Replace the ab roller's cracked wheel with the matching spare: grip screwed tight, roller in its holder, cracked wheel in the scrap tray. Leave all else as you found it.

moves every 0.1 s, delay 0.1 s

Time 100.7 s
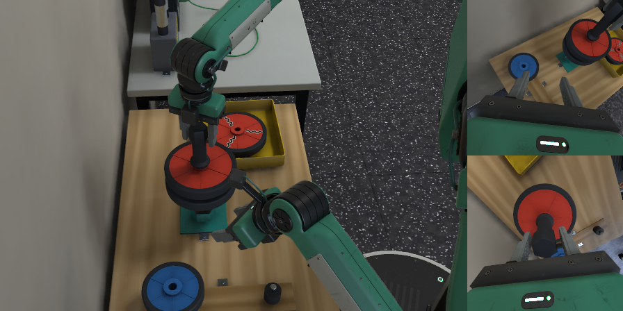C547 R480713463500600500593500464052e543639530 L496710401448576540560500580058e583705318

R501498501500496500500
R502498501499478500500
R502499500499458500500
R502499501500447500500
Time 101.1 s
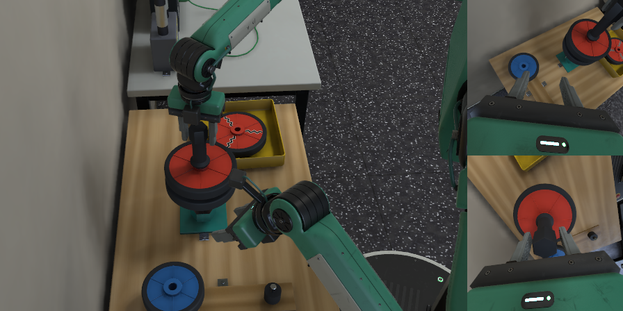C547 R481713463501600499600499494052e543640530 L496710401448575540560500580058e583705318

R501498501500445500500
R501498500499446500500
R502499501499445500500
R502499501500445500500
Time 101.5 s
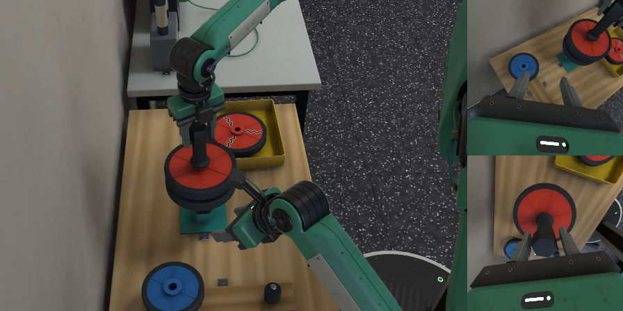C547 R480713463501600500573500568052e543641530 L496710401448576540560500580058e583705318

R501499501500445500500
R501499500499445500500
R502499500499446500500
R502499501500446500500
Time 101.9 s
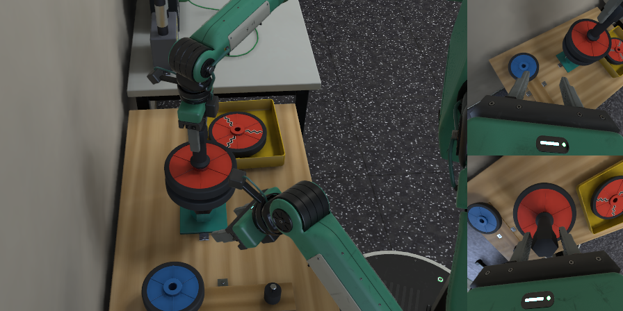C547 R480713463501600500511500599052e543642530 L496710401448576540560500580058e583705318

R501499501500445501500
R501498501499445500500
R502498501499446500500
R502499501500445500500
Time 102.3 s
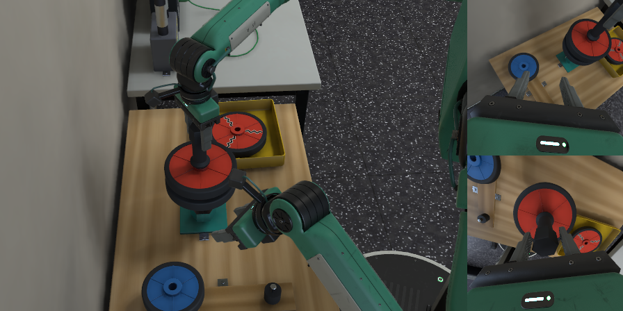C547 R480713463500600500429500571052e543643531 L496710401448576540560500580058e583705318

R501499501500445500500
R501498501500446500500
R501498501499446500500
R502499500499445500500
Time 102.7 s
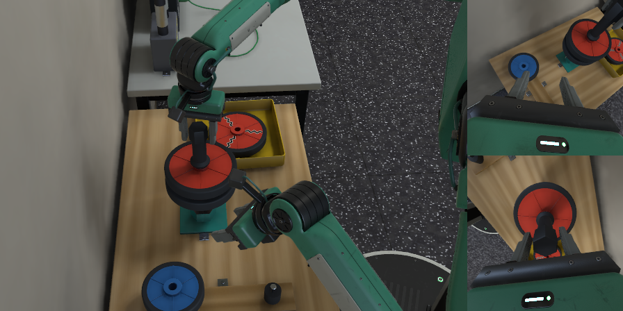C547 R480712463500600500400500498052e543644531 L496710401448575540560500580058e583705318

R501499501500445500500
R501499501500445500500
R502499500500445500500
R502499500500445500500
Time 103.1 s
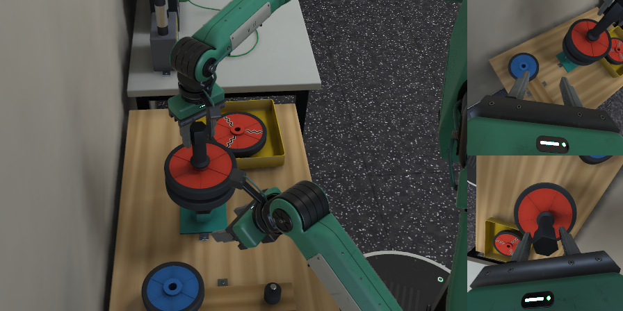C547 R480712463500600500433500426052e544644531 L496710401448576540560500580058e583705318

R501499501500445500500
R501499501500445500500
R502499501500449500500
R502498500500467500500
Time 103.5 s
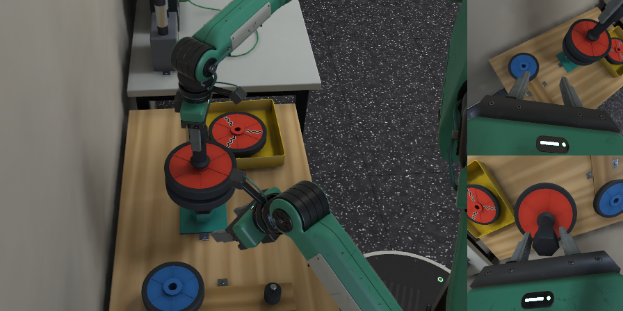C547 R480712463499600500505500400052e544645531 L496710402448576540560500580058e583705318

hold
hold
R501499501500500500460
R501499501500500500460
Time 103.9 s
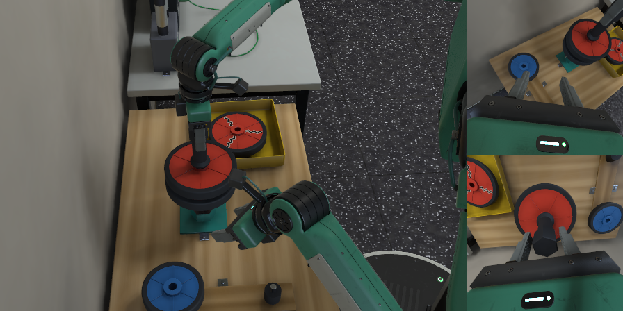C547 R480712463499600500515500401048e544645531 L496710401448575540560500580058e583705318

R502499501500500500460
R502499501500500500490
R502499501500502500490
R501499501500513500490
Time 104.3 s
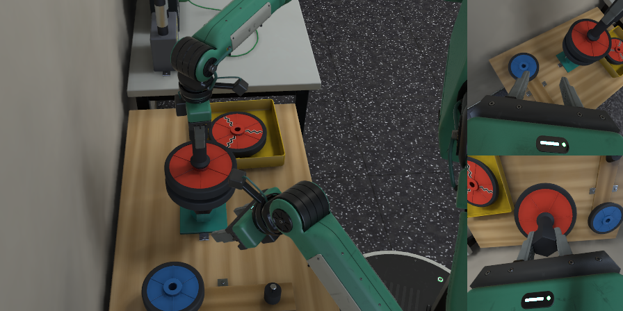C547 R480712463499600500515500401035e544645531 L496710401448576540560500580058e583705318

R501500501500526500500
R502500501500540500500
R502500501500550500500
R501500501500556500500
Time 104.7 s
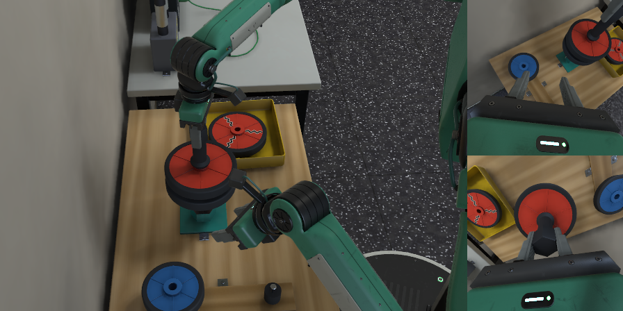C547 R480712463500600500462500408035e544645531 L496710401448575540560500580058e583705318

R501500501500558500500e499497496
R502500501500557501500
R502500501501557501500
R501500502501557500500
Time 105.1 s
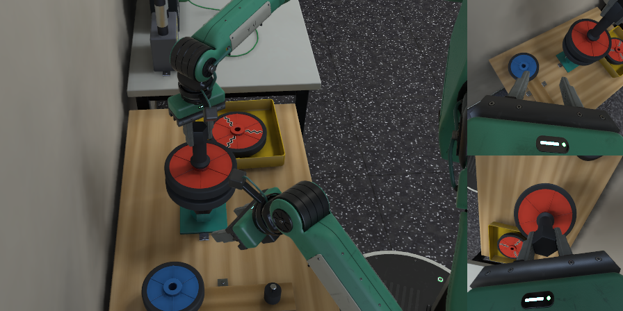C547 R481712463500600500406500467035e543643531 L496710401448575540560500580058e583706318

R501500502501557500500
R502500502501557500500
R502500502501557500500
R502500502501557500500
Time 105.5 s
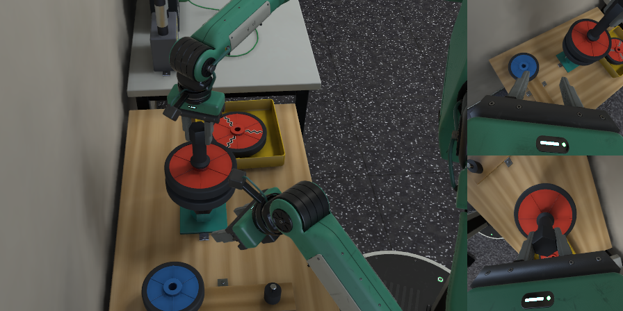C547 R480712463500600499412500548035e543643531 L496710401448575540560500580058e583706318

R502500502501557500500
R502500502501557500500
R502500501501558499500
R502500501502557499500
